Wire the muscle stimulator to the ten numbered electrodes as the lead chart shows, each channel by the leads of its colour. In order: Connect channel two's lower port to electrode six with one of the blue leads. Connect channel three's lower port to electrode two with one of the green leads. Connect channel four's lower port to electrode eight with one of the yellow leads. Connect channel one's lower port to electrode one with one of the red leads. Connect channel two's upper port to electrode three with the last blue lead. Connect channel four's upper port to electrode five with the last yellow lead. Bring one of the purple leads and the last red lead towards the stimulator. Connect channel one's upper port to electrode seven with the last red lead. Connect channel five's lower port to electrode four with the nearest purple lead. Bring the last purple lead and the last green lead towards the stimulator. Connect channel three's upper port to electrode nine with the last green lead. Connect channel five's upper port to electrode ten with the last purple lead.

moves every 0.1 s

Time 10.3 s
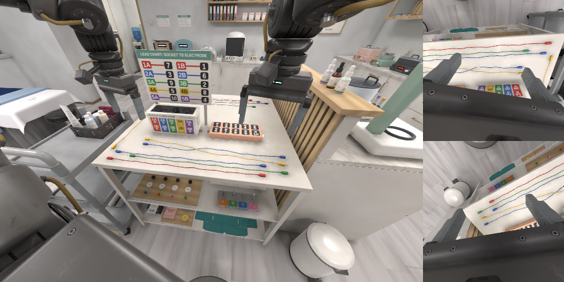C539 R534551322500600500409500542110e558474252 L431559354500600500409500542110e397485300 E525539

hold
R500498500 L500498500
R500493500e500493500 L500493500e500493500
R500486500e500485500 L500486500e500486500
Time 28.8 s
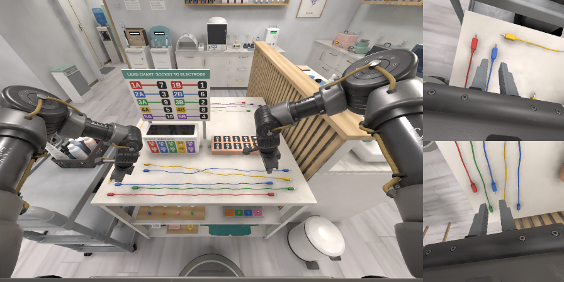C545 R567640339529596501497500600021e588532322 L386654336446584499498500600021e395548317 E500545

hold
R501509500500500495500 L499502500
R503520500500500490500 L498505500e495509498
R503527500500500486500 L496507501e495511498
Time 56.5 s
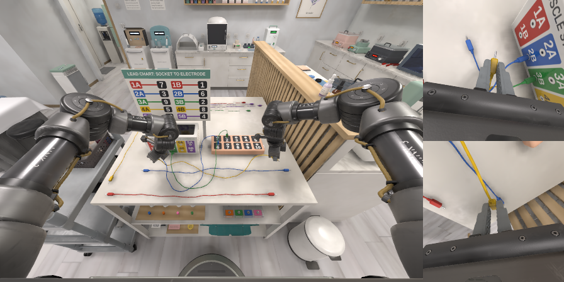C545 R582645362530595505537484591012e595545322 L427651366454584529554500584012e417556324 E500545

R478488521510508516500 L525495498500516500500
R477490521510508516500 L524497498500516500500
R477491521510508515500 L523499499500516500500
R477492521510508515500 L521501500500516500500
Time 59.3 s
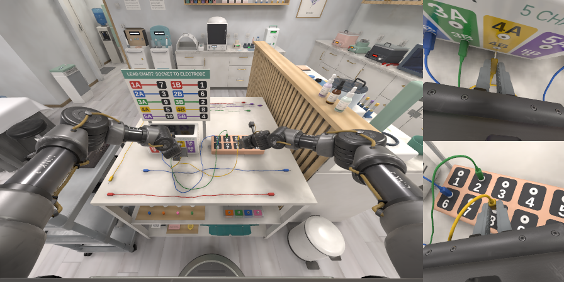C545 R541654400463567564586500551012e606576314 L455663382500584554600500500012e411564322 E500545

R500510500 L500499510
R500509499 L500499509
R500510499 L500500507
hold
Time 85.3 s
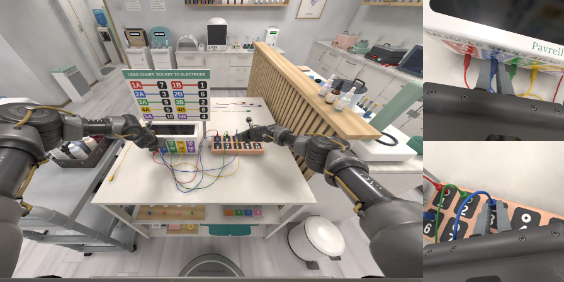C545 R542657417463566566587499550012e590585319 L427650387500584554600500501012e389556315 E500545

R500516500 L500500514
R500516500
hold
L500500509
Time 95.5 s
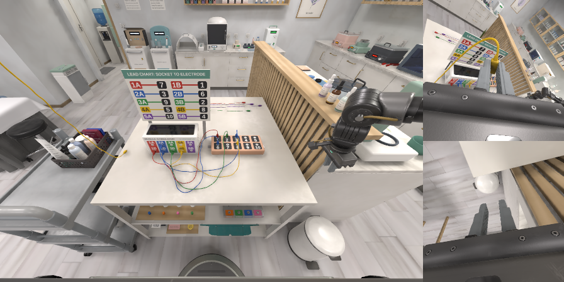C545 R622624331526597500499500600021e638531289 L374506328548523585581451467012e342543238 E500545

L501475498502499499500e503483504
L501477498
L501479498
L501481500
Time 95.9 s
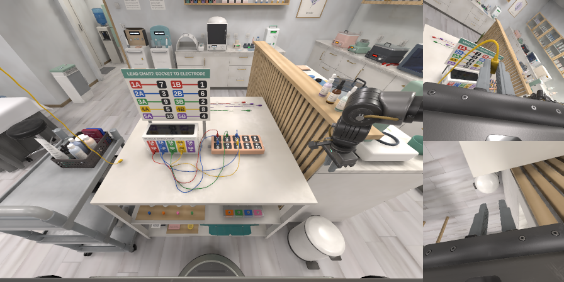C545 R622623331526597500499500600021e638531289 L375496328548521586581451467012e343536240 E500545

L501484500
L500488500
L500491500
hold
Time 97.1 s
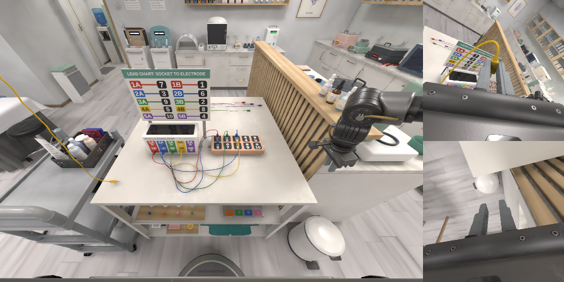C545 R622623331526597500499500600021e639531289 L376490328547521586581451467012e344531242 E500545

L534504501
L541506501
L549509501500501500500
L553512500
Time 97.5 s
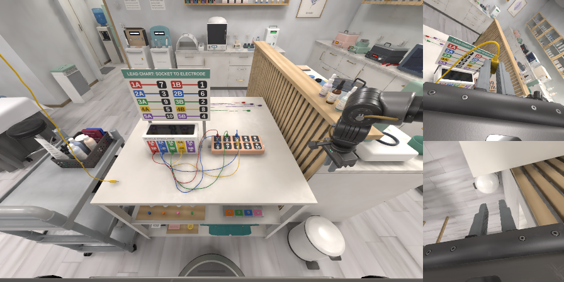C545 R622623331526597500499500600021e638531289 L393493328547521586581451467012e344532243 E500545

L555514501
L556516501e503490507
L555519501497500499500
L555521500494498497500
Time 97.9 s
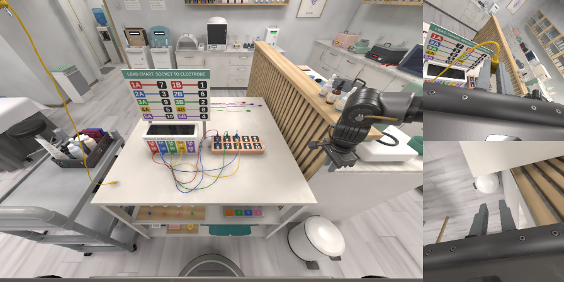C545 R622624331526597500499500600021e638531289 L416500329547522585581450468012e346528247 E500545

L553525501491497496500
L552528501489497496500
L550530501488496495500e523464526
L549531501487496495500e528462528
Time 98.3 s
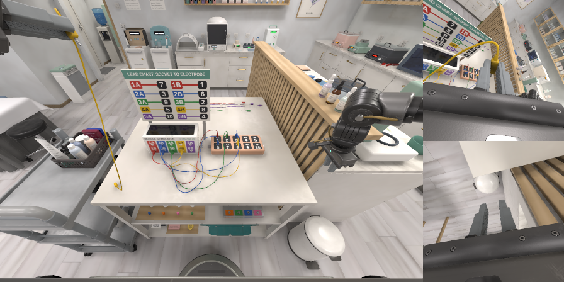C545 R622624331526597500499500600021e638531289 L438511329545531584579441480012e353515258 E500545

L549532501486495495500e533461531
L549534501485495494500e539462533
L549533501484495494500
L549533501483495494500
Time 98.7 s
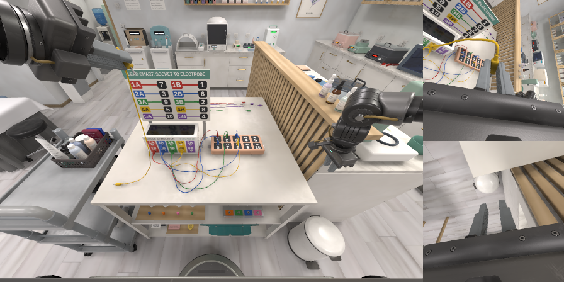C545 R622624331526597500499500600021e638531289 L458525330542545579574433499012e369499271 E500545

L549532501483494493500
L549532501483494493500
L549531500483494493500e551485531
L549532500482494493500e551491530
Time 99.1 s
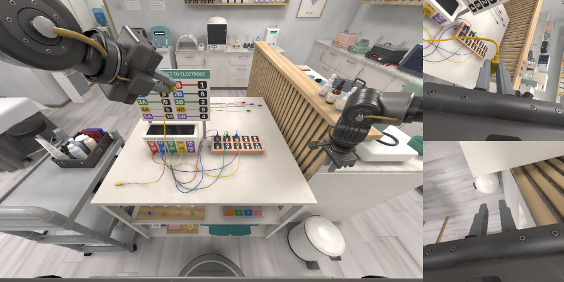C545 R622624331526597500499500600021e638531289 L479539331541559569566429522012e391490286 E500545

L548532501482494493500e548498530
L547531501482495492500e545504529
L546532501483495492500e542510529
L545533501483494493500e541516530
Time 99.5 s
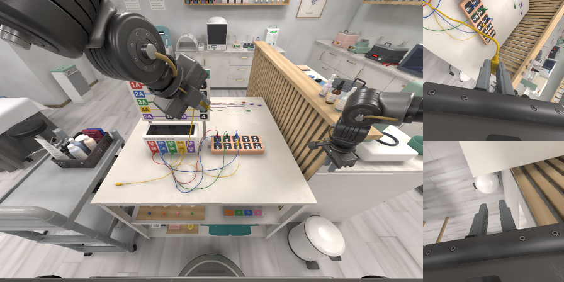C545 R622624331526597500499500600021e638531289 L499552331542572556556431546012e410491298 E500545

L544535500482494493500e539522529
L543535500482494493500e535525528
L541537501483494492500e531529527
L539540501483494492500
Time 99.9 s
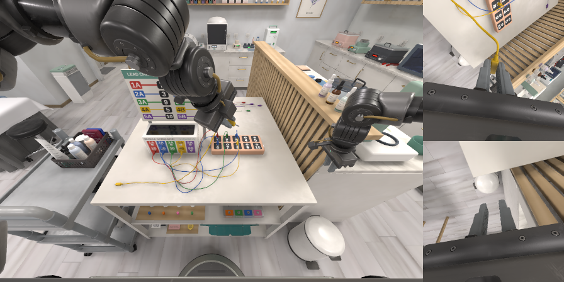C545 R622624331526597500499500600021e638531289 L517568332545580540544441568012e426501310 E500545

L537543501483494492500
L535545501483494493500
L533548501483494493500
L531549501484495492500
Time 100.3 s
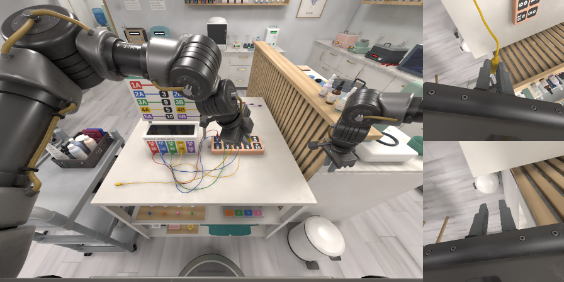C545 R622624331526597500499500600021e638531289 L532586332550583524532456584012e437519320 E500545

L529550501484495492500e515550515
L527550501485495493500
L526551501485495494500
L525551501486495494500
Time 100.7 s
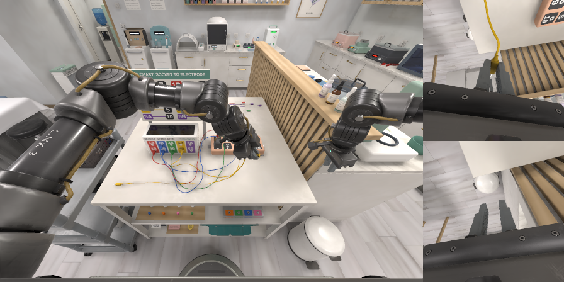C545 R622624331526597500499500600021e638531289 L545608332557582508522475594012e444540325 E500545

L524551501487495494500
L523553501488495494500
L522552501489496495500e515548495
L522553501490496495500e518546492
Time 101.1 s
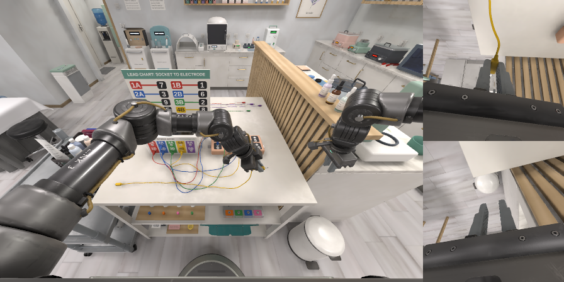C545 R622624331526597500499500600021e638531289 L555630332563578497515491599012e451562325 E500545

L521553502492497496500e523542490
L521554502494498497500
L519550502
L517548501
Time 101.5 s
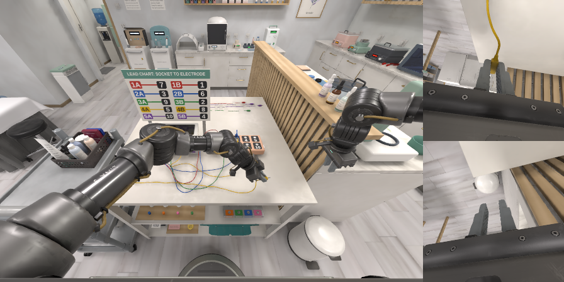C545 R622624331526597500499500600021e638531289 L564651333566574492512501599012e462578319 E500545

L514541501
L511535501
L507527502
L504519501
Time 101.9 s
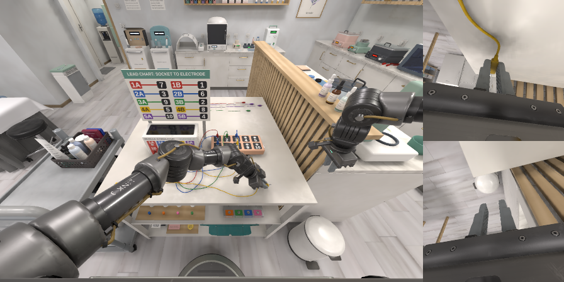C545 R622624331526597500499500600021e638531289 L569667333566574492511500599012e472588312 E500545

L502510501
hold
hold
hold
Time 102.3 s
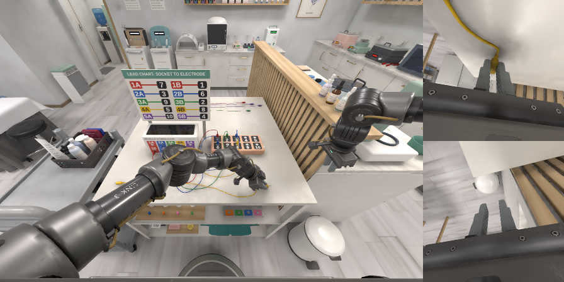C545 R622624331526597500499500600021e638531289 L570669333566574493511500599012e474589310 E500545

hold
hold
L499501500
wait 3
L500500500500499500510
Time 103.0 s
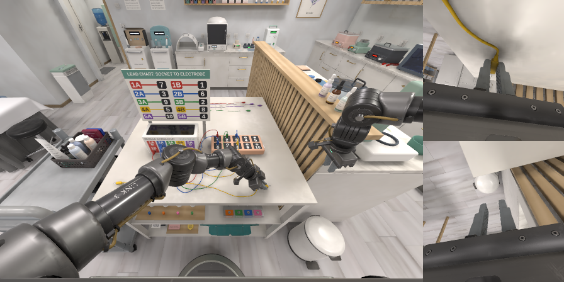C545 R622624331526597500499500600021e638531289 L570669333566574493511500599012e474589310 E500545

L500500500500500500509
L500500500500500500500
hold
hold
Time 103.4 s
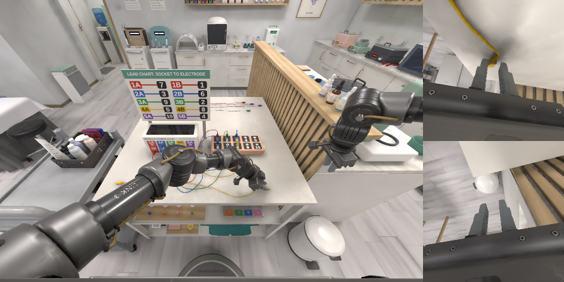C545 R622624331526597500499500600021e638531289 L570669333566574493511500599021e474590310 E500545

hold
L496494500
L488485501
L478476502e468483520
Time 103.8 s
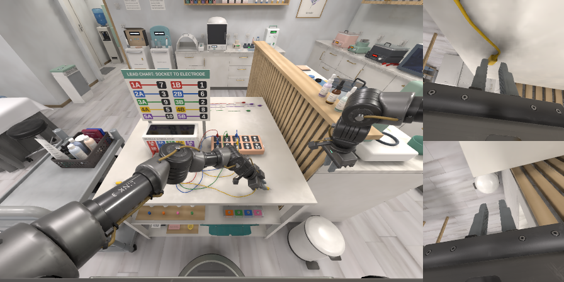C545 R622624331526597500499500600021e638531289 L568667333566574493511500599021e470588313 E500545

L469468503
L462464502500500501500
L458464501500500504500
L456465499500500506500
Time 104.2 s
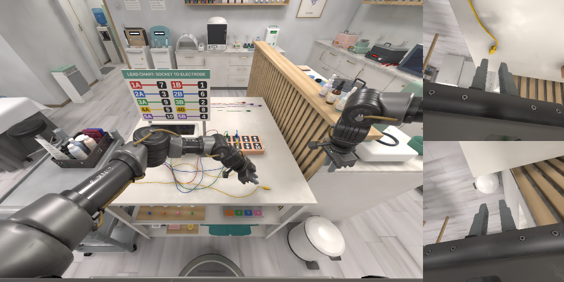C545 R622624331526597500499500600021e638531289 L553653334565576494510499599021e452578321 E500545

L454467498499500506500e460466513
L452469497499500507500
L450470496500500508500
L450472495500499508500
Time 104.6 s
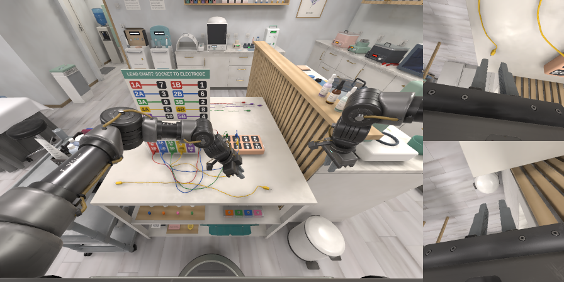C545 R622624331526597500499500600021e638531289 L533639333557582495509500600021e435564326 E500545

L448475495500499509500
L446478496500500510500e467468499
L445480497500500510500e467469496
L444483497500499510500e466470494
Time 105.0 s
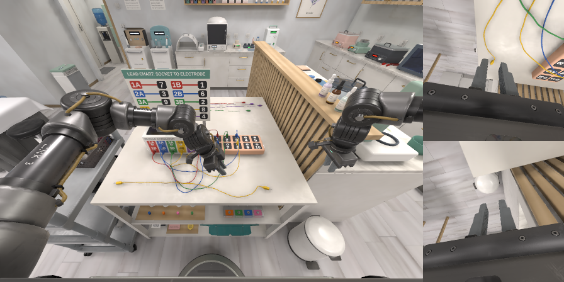C545 R622624331526597500499500600021e638531289 L511630332546589496508500600021e420552325 E500545

L442486497500499511500
L442488498500499511500
L441489499499499511500
L441489499499499511500
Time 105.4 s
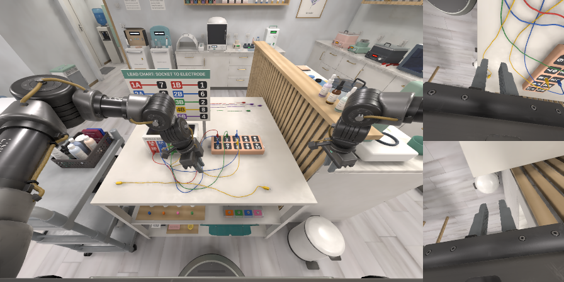C545 R622624331526597500499500600021e638531289 L488624330533594497506501600021e406542321 E500545

L441490500500499511500e472477486
R494502500 L441490500500499512500e473476485
R485506500500501499500 L440491500500499512500e473480484
R473510501500501498500 L440492499500499511500e474484483
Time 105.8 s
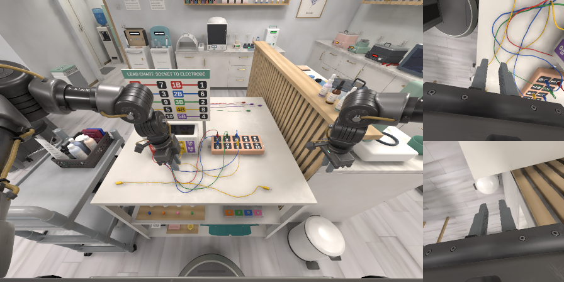C545 R619625331526597500500500600021e636532291 L463620330518598498504501600021e394533315 E500545

R463513502500501497500 L440493500500499511500
R456516502500501497500e464501535 L439495500500499511500
R454518502499501496500e456499538 L439496501500499511500e480481481
R453519502499501495500e451504538 L440496500500498511500e481481481
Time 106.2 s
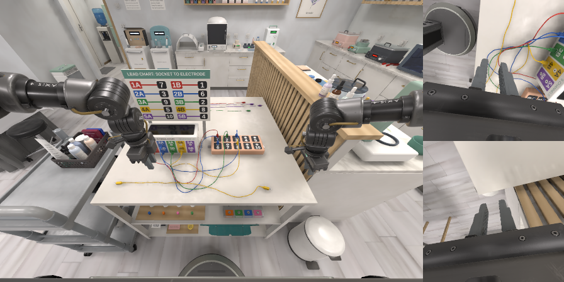C545 R603632332531595499501500600021e623532305 L438618330503600499503501600021e384527307 E500545

R453520501500501495500e449511536 L441496500500498511500e480489482
R454521501500502494500e445514533 L441499499500499510500e481491482
R454522502500502493500e435511531 L440501500501499510500e483489481
R455522502500502492500e431514527 L441504500501499509500e482495482
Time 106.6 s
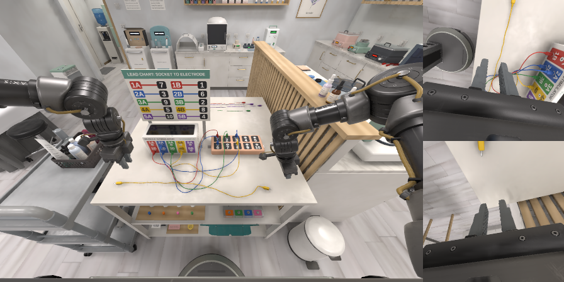C545 R583641333539592498504501600021e598537319 L413617330489599500500500600021e376523298 E500545

R455523502500503491500e430520522 L441507499500499508500e480504483
R458525501499503490500e425522516 L442510499500499508500e480508484
R461528501499503489500e424528509 L444512499500499508500e481510484
R471527501500503489500 L452512500501500506500e484510486
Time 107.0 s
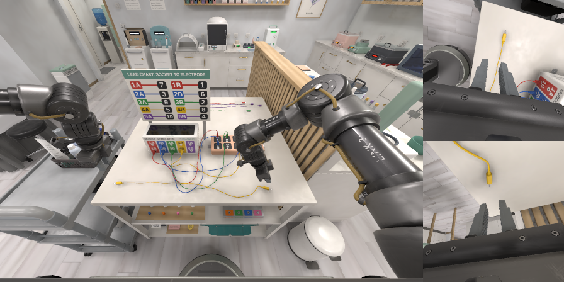C545 R566651333552585495508501600021e567546326 L389621329479598499499500600021e368525291 E500545

R483526500500503490500 L461510500501500505500
R494519499500502492500 L474506500
R499510499 L489503499500500502500
hold
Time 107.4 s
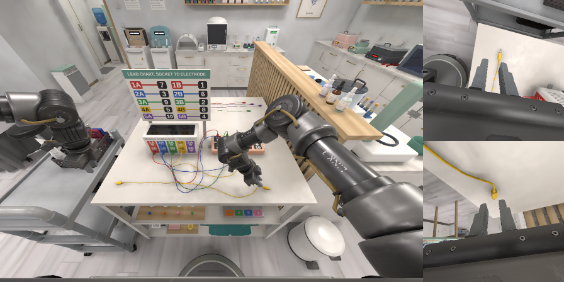C545 R561659333562579493511500599021e554558326 L377624329475597500499500600021e364528287 E500545

hold
hold
R500500501500501500500 L504508504500499501500
R500500501500502499500e494498499 L508517507500499502500
